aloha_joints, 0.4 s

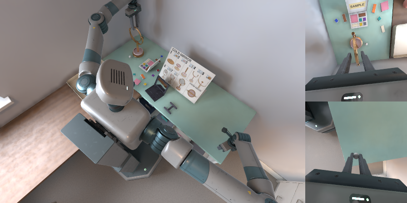R joints 43 97 -70 119 81 -64 -38, 351 -570 72, 0 0 -100, 89 -46 0, 21. L joints 102 41 -98 46 96 -96 -93, 749 504 305, 0 1 -100, -99 12 0, 39. Torso joints 704. Base. Camera -66 -281 1110, 36 27 -89, 59 -81 0
[1.776, 0.714, -1.706, 0.795, 1.672, -1.675, -1.616, 0.31, 0.750, 1.698, -1.225, 2.083, 1.411, -1.110, -0.656, 0.16, 0.704, 0.000, 0.000, 0.000]

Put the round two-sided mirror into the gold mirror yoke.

[1.785, 0.706, -1.702, 0.772, 1.677, -1.693, -1.621, 0.32, 0.749, 1.698, -1.226, 2.083, 1.411, -1.110, -0.656, 0.07, 0.704, 0.000, 0.000, 0.000]
